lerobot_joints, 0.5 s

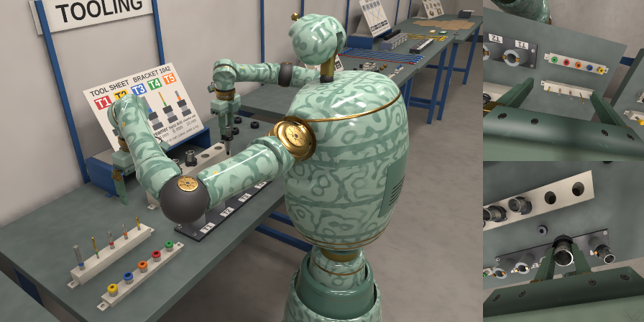R joints 98 14 -76 95 -138 129 36, 467 -16 1026, 2 1 -100, -3 -100 -1, 31. L joints 141 89 -112 114 150 -137 78, 368 456 1063, 0 0 -100, 0 100 0, 110. Torso joints 290. Base. Camera -358 976 1602, 53 -69 -48, -80 -59 -4
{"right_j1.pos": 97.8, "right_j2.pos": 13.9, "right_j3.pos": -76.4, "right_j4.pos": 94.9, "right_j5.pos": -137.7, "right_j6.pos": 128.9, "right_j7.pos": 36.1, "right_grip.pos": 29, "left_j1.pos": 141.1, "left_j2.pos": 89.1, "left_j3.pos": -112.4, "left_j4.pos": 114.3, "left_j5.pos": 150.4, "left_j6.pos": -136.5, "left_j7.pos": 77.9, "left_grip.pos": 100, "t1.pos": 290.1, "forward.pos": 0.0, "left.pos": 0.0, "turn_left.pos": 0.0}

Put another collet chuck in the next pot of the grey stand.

{"right_j1.pos": 93.3, "right_j2.pos": 17.0, "right_j3.pos": -75.4, "right_j4.pos": 116.0, "right_j5.pos": -138.1, "right_j6.pos": 131.3, "right_j7.pos": 49.7, "right_grip.pos": 19, "left_j1.pos": 141.0, "left_j2.pos": 89.1, "left_j3.pos": -112.4, "left_j4.pos": 114.3, "left_j5.pos": 150.3, "left_j6.pos": -136.4, "left_j7.pos": 77.8, "left_grip.pos": 100, "t1.pos": 290.1, "forward.pos": 0.0, "left.pos": 0.0, "turn_left.pos": 0.0}
